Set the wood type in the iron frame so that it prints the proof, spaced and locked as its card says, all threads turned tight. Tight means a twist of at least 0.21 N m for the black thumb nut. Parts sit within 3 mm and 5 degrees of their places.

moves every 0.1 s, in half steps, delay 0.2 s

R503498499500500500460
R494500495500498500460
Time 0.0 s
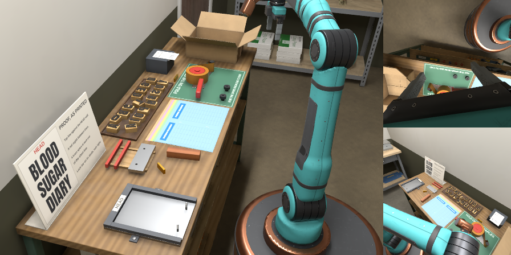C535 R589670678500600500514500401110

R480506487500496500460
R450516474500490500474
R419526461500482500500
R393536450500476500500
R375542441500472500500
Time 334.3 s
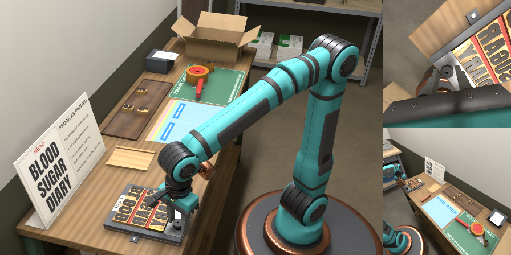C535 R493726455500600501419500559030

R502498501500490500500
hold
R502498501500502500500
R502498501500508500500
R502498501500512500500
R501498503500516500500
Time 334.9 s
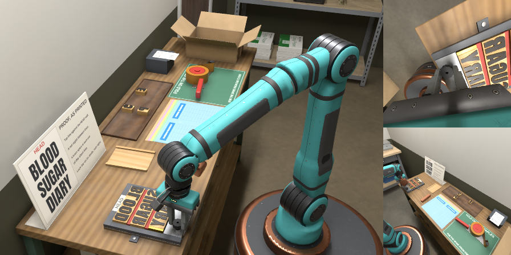C535 R493726455500600500410500543028

R501498503500516500500
R501498503500516500500
hold
hold
hold
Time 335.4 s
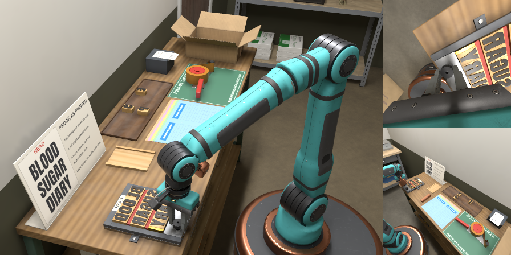C535 R493726455500600500414500551028

R502498501499504502510
hold
hold
R502498501500500500500
R502496501
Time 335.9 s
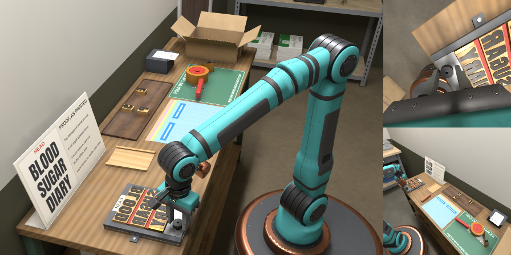C535 R493726455500600500415500553038

R502490501
R501482503
R501470503
R501458503
R500434500
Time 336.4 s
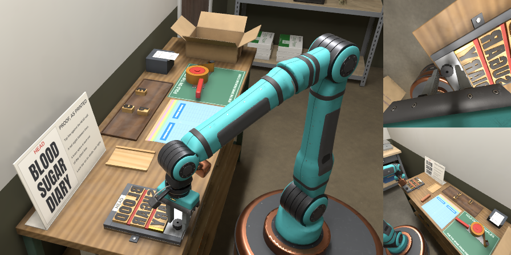C535 R493725455500600500415500553038

R502410501500500500532
R501378503500498500500
R501358503500496500500
R499354506500494500500
R500370509500488500500
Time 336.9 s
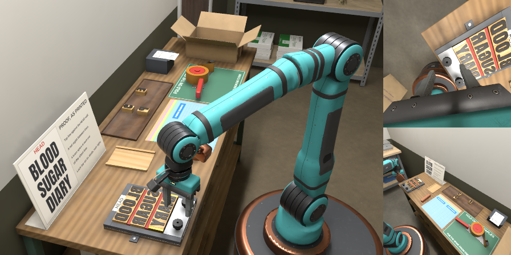C535 R492708455500600500415500553069

R497406519500472500500
R495444531500452500500
R490474546500428500500
R489488557500414500500
R489492553500418500500
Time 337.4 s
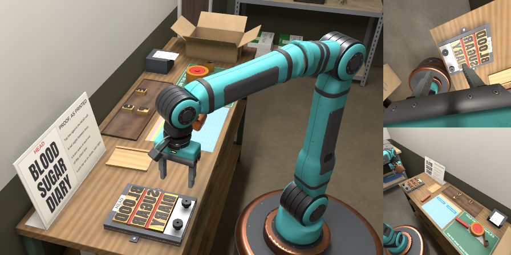C535 R491686460500600500405500530070

R492496543500436500500
R496498525499462502500
R500502513499482502500
R502502505
hold
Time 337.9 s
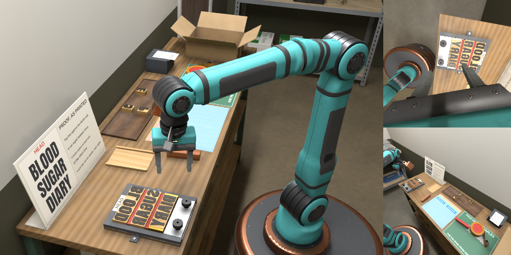C535 R489685468500600500401500487070

R502500501
hold
hold
hold
hold
